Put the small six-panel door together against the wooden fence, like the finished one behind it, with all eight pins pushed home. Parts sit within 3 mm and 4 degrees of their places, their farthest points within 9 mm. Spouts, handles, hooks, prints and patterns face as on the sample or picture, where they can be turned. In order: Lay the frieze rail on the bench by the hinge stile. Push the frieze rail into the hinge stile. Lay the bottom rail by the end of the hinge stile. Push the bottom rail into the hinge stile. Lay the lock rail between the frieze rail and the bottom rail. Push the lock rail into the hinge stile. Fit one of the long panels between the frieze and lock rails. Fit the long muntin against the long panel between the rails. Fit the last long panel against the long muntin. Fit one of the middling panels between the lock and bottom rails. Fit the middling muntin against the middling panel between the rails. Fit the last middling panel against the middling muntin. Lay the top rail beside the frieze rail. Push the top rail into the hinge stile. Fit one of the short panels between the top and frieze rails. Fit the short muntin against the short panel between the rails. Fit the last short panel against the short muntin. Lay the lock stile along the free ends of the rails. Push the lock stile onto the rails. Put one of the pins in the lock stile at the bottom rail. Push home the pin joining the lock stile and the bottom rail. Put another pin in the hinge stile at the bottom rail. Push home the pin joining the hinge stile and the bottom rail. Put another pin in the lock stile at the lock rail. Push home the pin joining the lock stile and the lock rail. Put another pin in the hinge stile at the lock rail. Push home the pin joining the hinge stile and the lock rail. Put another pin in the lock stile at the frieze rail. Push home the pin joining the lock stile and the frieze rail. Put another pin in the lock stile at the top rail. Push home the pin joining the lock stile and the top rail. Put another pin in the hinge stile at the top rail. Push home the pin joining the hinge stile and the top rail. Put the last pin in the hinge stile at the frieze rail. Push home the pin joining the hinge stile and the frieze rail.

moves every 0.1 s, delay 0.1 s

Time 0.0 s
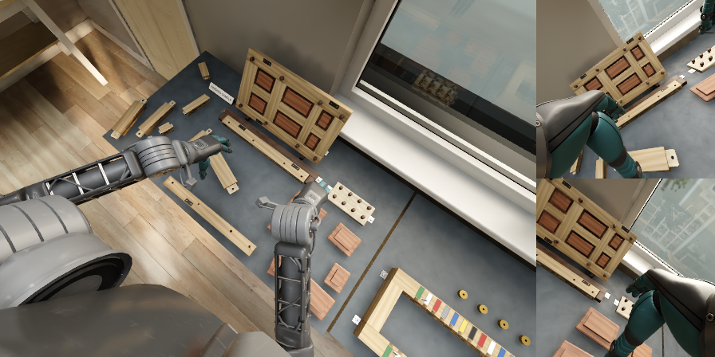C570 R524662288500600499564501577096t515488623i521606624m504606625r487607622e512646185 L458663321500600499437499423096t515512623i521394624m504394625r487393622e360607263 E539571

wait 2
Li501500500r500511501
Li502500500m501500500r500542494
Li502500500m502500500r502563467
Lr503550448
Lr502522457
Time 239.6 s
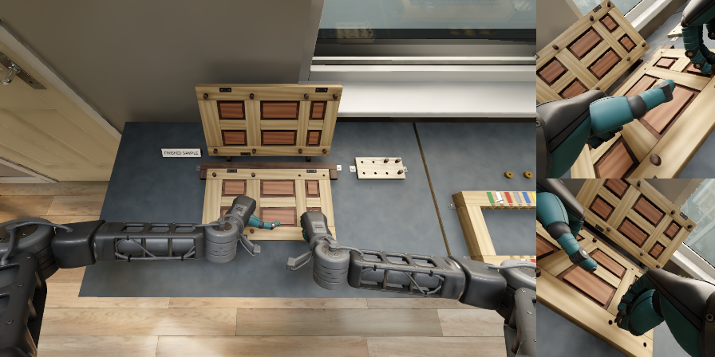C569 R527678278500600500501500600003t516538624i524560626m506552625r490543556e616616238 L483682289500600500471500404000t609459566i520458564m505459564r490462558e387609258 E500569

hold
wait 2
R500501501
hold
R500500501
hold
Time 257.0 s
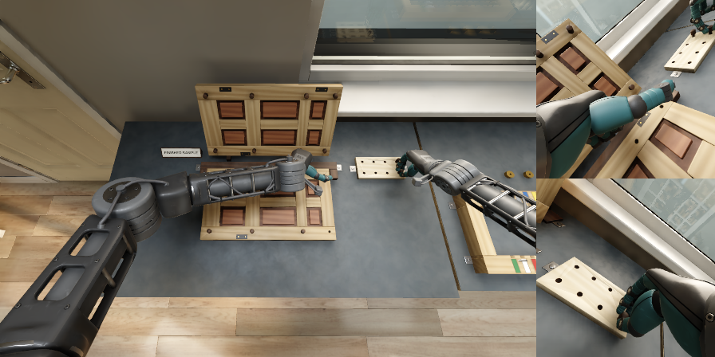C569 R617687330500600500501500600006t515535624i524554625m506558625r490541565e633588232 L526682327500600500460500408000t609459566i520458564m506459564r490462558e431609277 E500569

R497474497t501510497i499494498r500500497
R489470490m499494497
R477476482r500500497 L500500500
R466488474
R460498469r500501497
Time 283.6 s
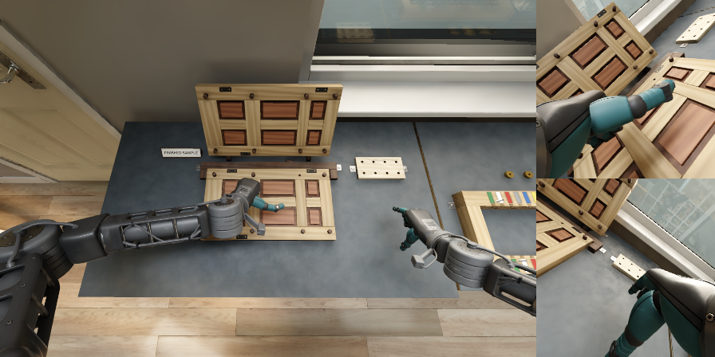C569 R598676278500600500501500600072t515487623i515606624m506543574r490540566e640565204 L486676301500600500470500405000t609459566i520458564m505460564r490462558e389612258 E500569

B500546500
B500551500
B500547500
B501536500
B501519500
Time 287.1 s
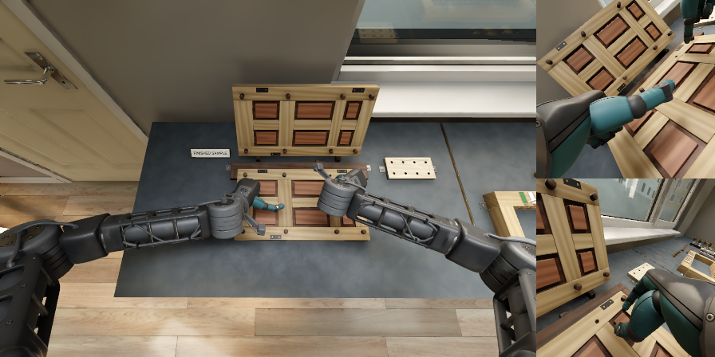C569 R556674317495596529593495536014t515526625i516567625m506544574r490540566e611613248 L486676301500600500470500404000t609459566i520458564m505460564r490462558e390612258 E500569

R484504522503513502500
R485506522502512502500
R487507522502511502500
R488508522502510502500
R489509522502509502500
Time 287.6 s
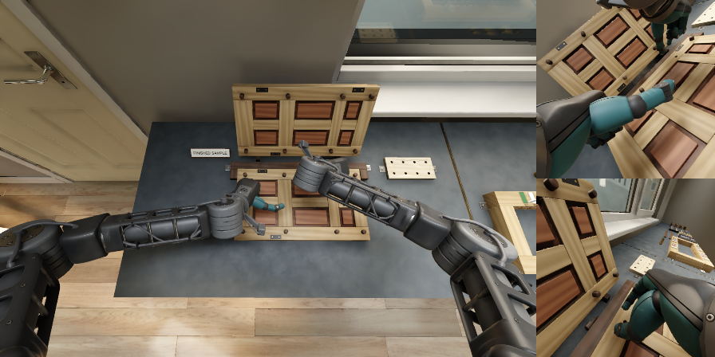C569 R548677329498594533599498512014t515526625i515567625m506544574r490540566e595619258 L486676301500600500470500404000t609459566i520458564m505460564r490462558e390612258 E500569

R491509520502507502500
R492507516502506501500
R496503509
hold
R501500501
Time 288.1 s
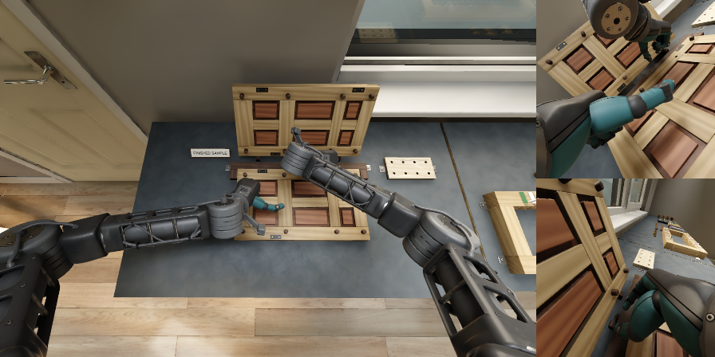C569 R544681338500593536600500500014t515526625i515567625m506544574r490540566e584621262 L486676301500600500470500404000t609459566i520458564m505460564r490462558e390612258 E500569

hold
R500501501t500496500i500504500
R502504503499500500500
R505508505498499500500e500497503
R507509506
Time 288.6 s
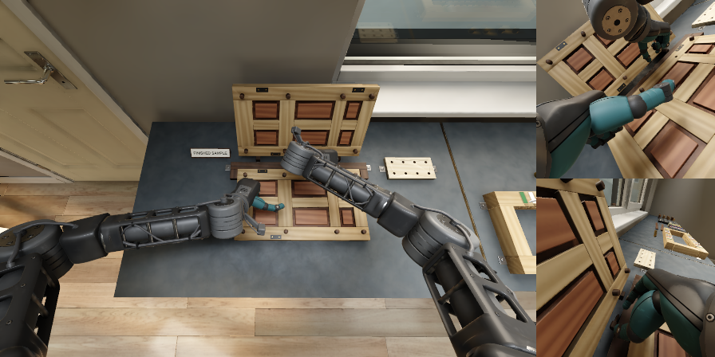C569 R544682339500594535600500500018t515523625i516570625m506544574r490540566e584621262 L486676301500600500470500405000t609459566i520458564m505460564r490462558e390612258 E500569

R507510506499499500500
R504511503
R501510501499500500500
hold
hold
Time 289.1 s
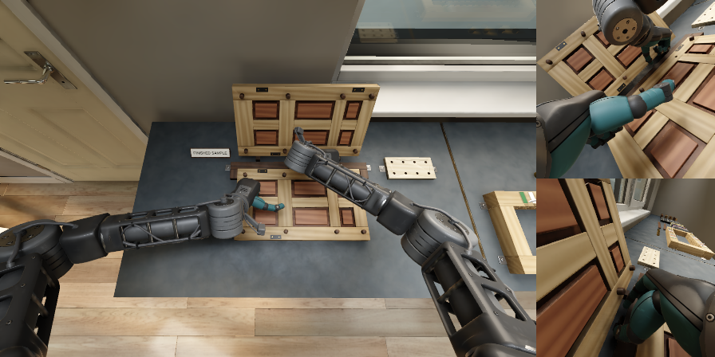C569 R547687341500594533600500501020t515522625i516571625m506544574r490540566e583620263 L486676301500600500470500405000t609459566i520458564m505460564r490462558e390612258 E500569

R500500500
hold
R500501501
R500503502
R499506502
R499507502
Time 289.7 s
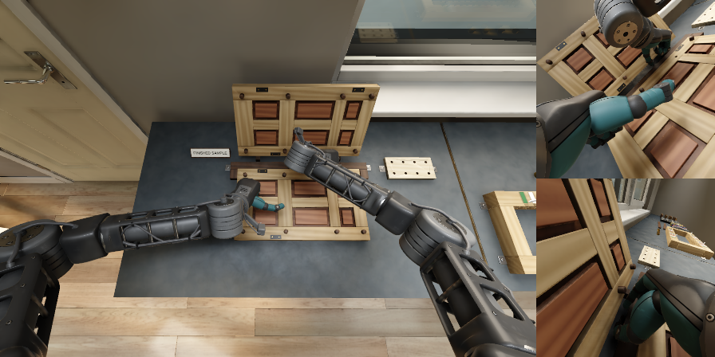C569 R547688342500594533600500501020t515522625i516571625m506544574r490540566e582621263 L486676301500600500470500405000t609459566i520458564m505460564r490462558e390612258 E500569

R499507502500499501500
R500506502
R500505502500500500500
R500505502
R500505502
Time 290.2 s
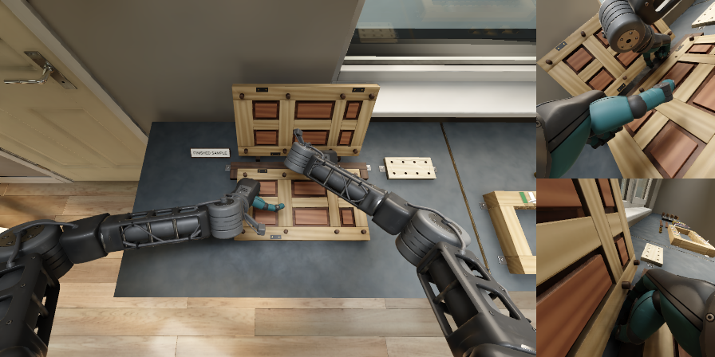C569 R547691343499594533600500502020t515522625i516571625m506544574r490540566e580621263 L486676301500600500470500405000t609459566i520458564m505460564r490462558e390612258 E500569

R500505502
R500504502
R500503501
hold
hold
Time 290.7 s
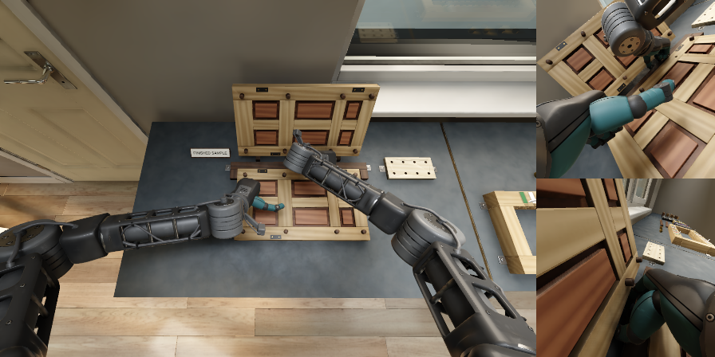C569 R546694344499594533600500501020t515522625i516571625m506544574r490540566e579622263 L486676301500600500470500405000t609459566i520458564m505460564r490462558e390612258 E500569

Rt500507500i499496500
hold
Ri500495500
Rt499506500i500495500
Rt499505500i500495500
Rt499506499i500495500
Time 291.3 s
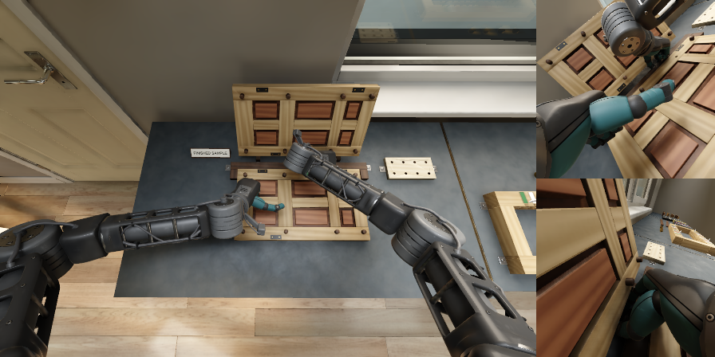C569 R546694344499594533600501501011t516528625i515566625m506544574r490540566e579622263 L486676301500600500470500405000t609459566i520458564m505460564r490462558e390612258 E500569

Rt500507499i501495500
Ri501495500
Ri501495500
Rt499499500i500494500
Rt499503499i500496499
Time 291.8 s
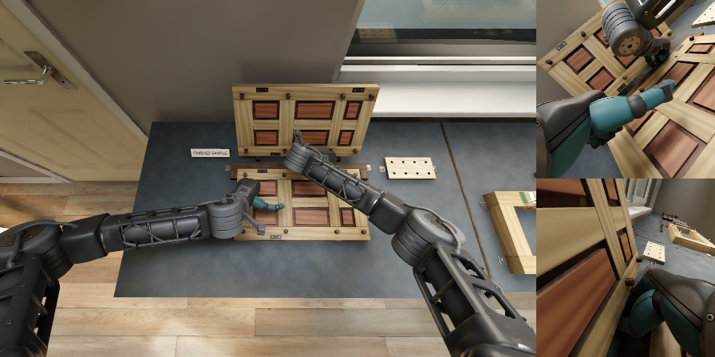C569 R546694344499594533600500501002t516535625i516559626m506544574r490540566e579622263 L486676301500600500470500405000t609459566i520458564m505460564r490462558e390612258 E500569

Rt500508497i501493497m500500497r500500497
Ri501495497
Rt500509498i501493498m500500497r500500497
Rm500500497r500500497
Rt499506499i501494499m500500497r500500497
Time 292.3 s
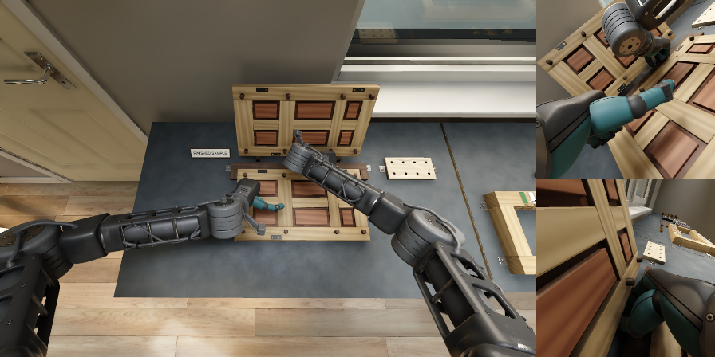C569 R547694344499594533600500501000t516536624i516557625m506544572r490540563e578622263 L486676301500600500470500405000t609459566i520458564m505460564r490462558e390612258 E500569

Rt499507498i501493498m500500497r500500497
Rm500500497r500501497
Ri501494498m500500497
Rm500500497r500501499
Rr500501499
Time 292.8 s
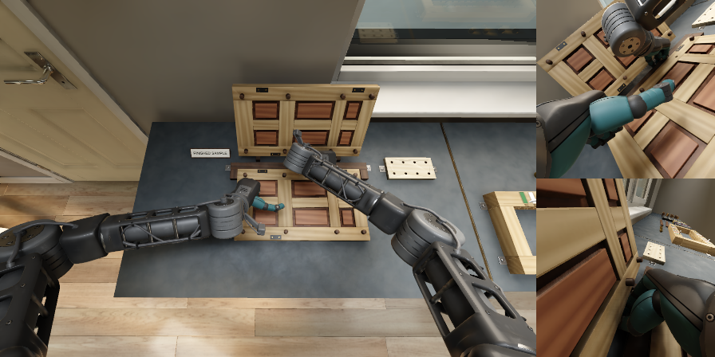C569 R547694344499594533600500501000t516536624i516556626m506544566r490541558e578622263 L486676301500600500470500405000t609459566i520458564m505460564r490462558e390612258 E500569

Rt499503499i500497499m500501500
Rt500499500i499500500m500500501r500499500
Rt500498500i500502500r500499501
Rt500496500i500504500
Rt499494500i499507500m500500502r500500502
Rt498494500i499508500m500501503r500499504
Rt498494500m500501504r500499505
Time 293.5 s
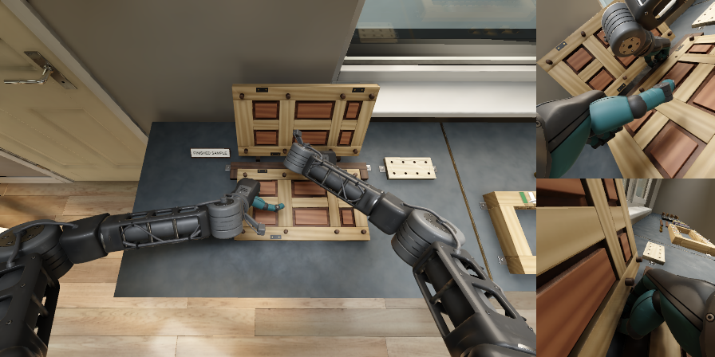C569 R547694344499594533600500501007t517531624i516561625m507544567r490541560e579622263 L486676301500600500470500405000t609459566i520458564m505460564r490462558e390612258 E500569

Ri499505500m500500502r500500505
R500500500500500499500t498497500m500500502
R500499499499500498500t499499500m500499504r500500502
R499499499498501497500t500505499i501495499m500499503
R499498500497501496500t500507499i501492499m500499499r500500497
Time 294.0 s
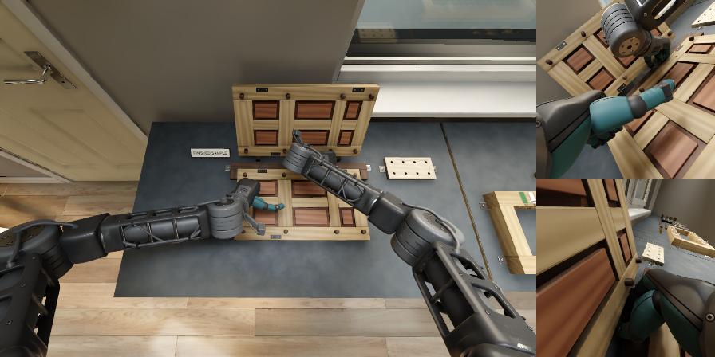C569 R547694343501595532600498501013t515527624i515567625m507544573r490540565e578622263 L486676301500600500470500405000t609459566i520458564m505460564r490462558e390612258 E500569

R499498500497501496500t501507499i501492499m500500497
R500498500497501497500t500505499i500495499m500500497r500500497
R500499499498501498500i500497499m500500497r500500497
Rt500501500i500499500m500500497
R500500500500500499500i500501500r500501498
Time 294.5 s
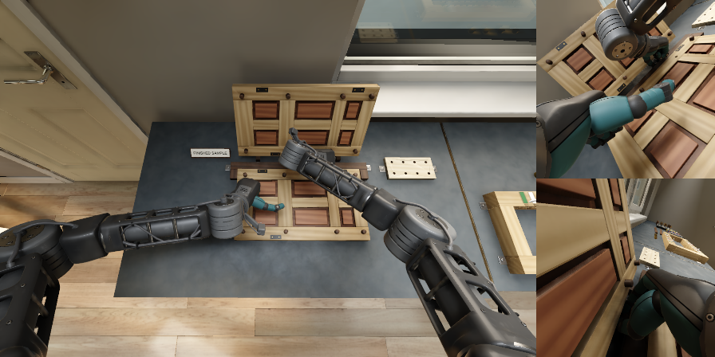C569 R547693343507596528600493500003t516534623i516559624m507544569r490540561e574621265 L486676301500600500470500405000t609459566i520458564m505460564r490462558e390612258 E500569

Rr500501500
Rt500500501i500501500m500500501r500501501
Rt500502500i500498500
R500501500
hold
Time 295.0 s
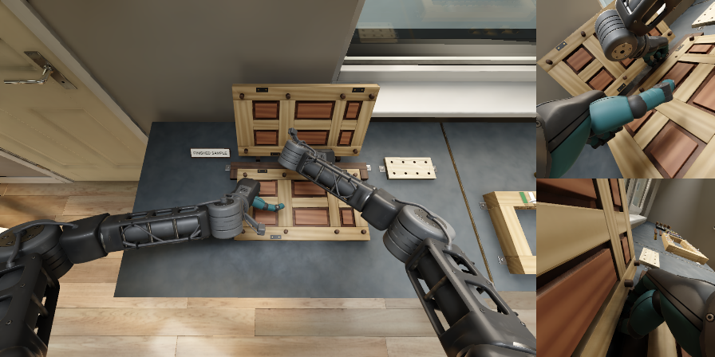C569 R547693343507596528600492500003t516534624i516560625m507544568r490542561e574621265 L486676301500600500470500405000t609459566i520458564m505460564r490462558e390612258 E500569

R500501499t500503499i500498499
hold
hold
hold
hold
Rt500503499i501496499m500500499r500500499
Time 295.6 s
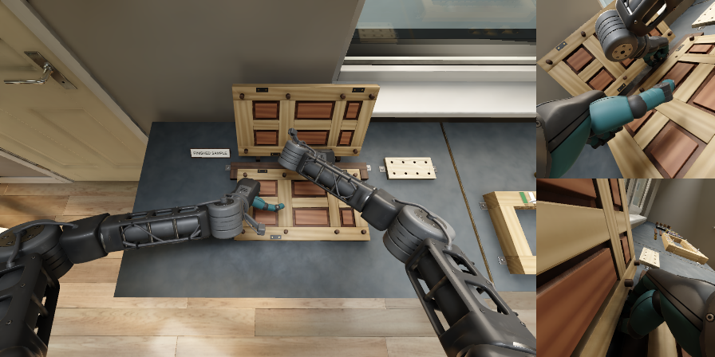C569 R547693343507596528600492500002t516534624i516560624m507544569r490542561e574621265 L486676301500600500470500405000t609459566i520458564m505460564r490462558e390612258 E500569

R500500500t500504499m500500498r500500498
hold
R500498500i500496499m500500498r500500498
R500497500t500505499
R500496500m500501498r500501499
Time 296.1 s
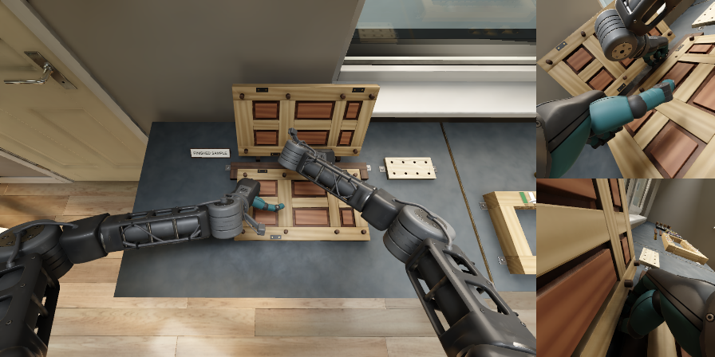C569 R546692343507596528600492500000t516536623i516558624m507544566r490542559e574621265 L486676301500600500470500405000t609459566i520458564m505460564r490462558e390612258 E500569

R500496500t500501500i500499500
R500495500i500501501m499500501r500500501
R500495500i500500501
R500495500t499500501i500501501m499499509r500498508
R500495499t499501501i500498501
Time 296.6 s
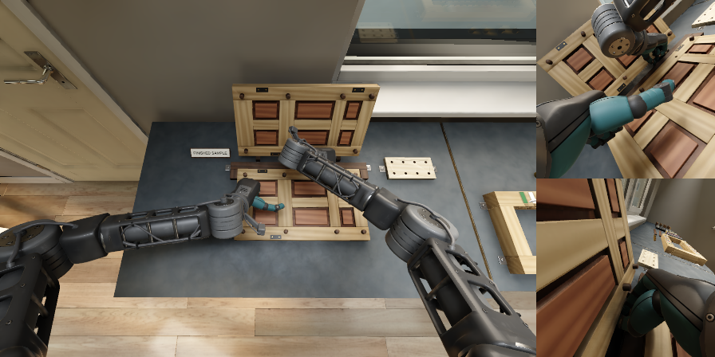C569 R547690343508596528600492500000t516538623i516557625m506544566r490542559e575621265 L486676301500600500470500405000t609459566i520458564m505460564r490462558e390612258 E500569

R500495499t499502501m500500506e504496502
R500495498t500503500i500496500
Rt500504500i500495500
Rt500501500i500498500
Rt500506499i501493498m500500499r500500499
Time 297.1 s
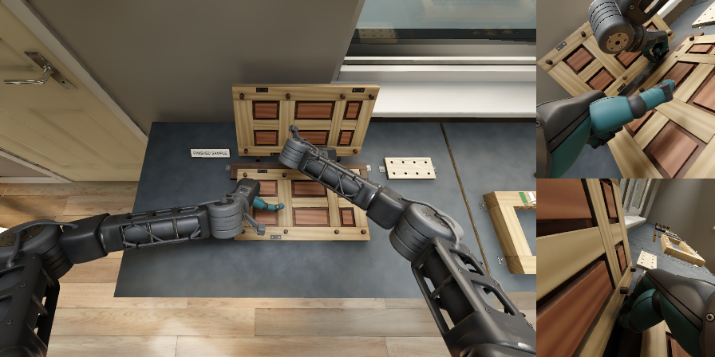C569 R547688342507596528600492500000t515541624i516554626m506544574r490540566e577620266 L486676301500600500470500405000t609459566i520458564m505460564r490462558e390612258 E500569

R500498499t501504499i501495498
R499494498t500494500i499509501
R499492496t500481500i498523502m500500501r500500501
R498491496t500476500i498527501
R498492496i499522498
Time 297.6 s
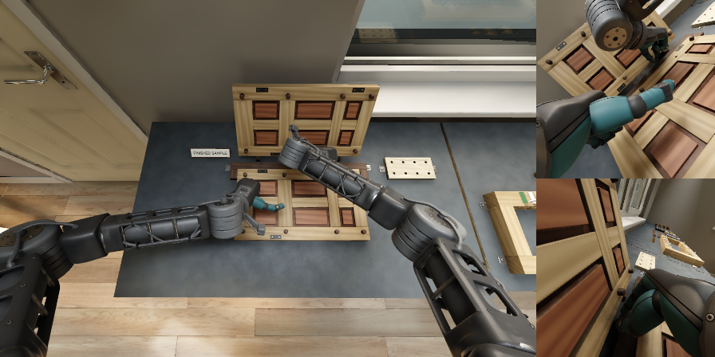C569 R546685341507596528600492500010t515528625i515564628m506544574r490540566e578619266 L486676301500600500470500405000t609459566i520458564m505460564r490462558e390612258 E500569

R499492497i500511498
R499493497t500497499
R500496498
hold
hold
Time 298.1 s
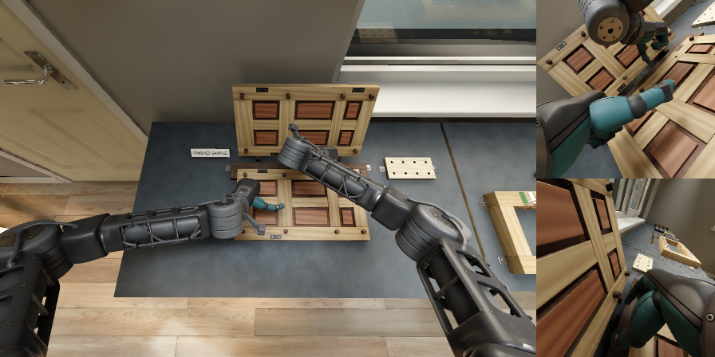C569 R546682340507596528600492500032t515515624i515579625m506544574r490540566e580619265 L486676301500600500470500405000t609459566i520458564m505460564r490462558e390612258 E500569

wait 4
R501503501498500501500t500505500i500495500
R503506502497501502500
R504507503496501503500t500505500
R504507503496501503500t501515498i501486498m500500498r500500497
R505507503497501502500t500504499i500495499m500500499r500500499
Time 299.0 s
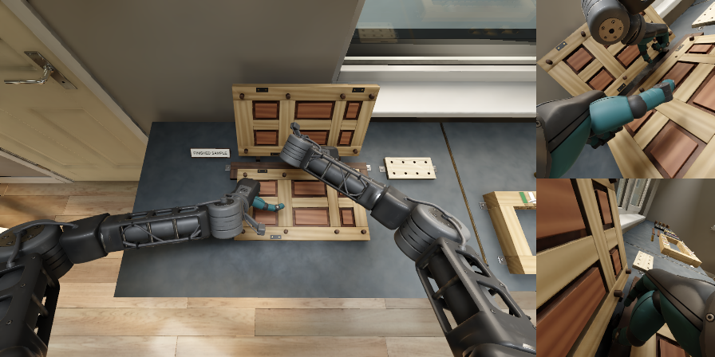C569 R547684340505597524600495499025t515519624i515575625m506544574r490540566e579619265 L486676301500600500470500405000t609459566i520458564m505460564r490462558e390612258 E500569

R504507503497501502500t500497500i500503500m500500501r500500501
R504507502496501503500i499507501
R503505502497501503500t500495501r500500501
R502503502498501501500
hold
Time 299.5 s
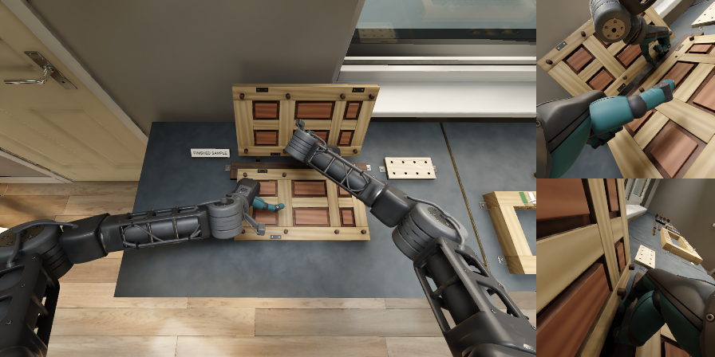C569 R549688342501598518600500497024t515520624i515574625m506543574r490540566e578619266 L486676301500600500470500405000t609459566i520458564m505460564r490462558e390612258 E500569

R500500500500500500500
hold
hold
hold
R499503501
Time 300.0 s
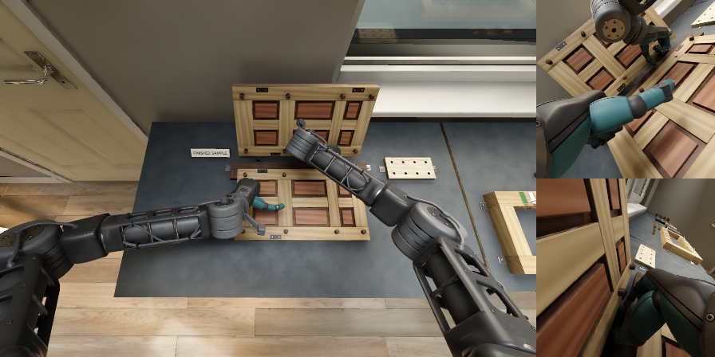C569 R549688342501599517600500497025t515519624i515574625m506543574r490540566e578619266 L486676301500600500470500405000t609459566i520458564m505460564r490462558e390612258 E500569

R500506501
R500507501
R500506501
R499506501
R499506501
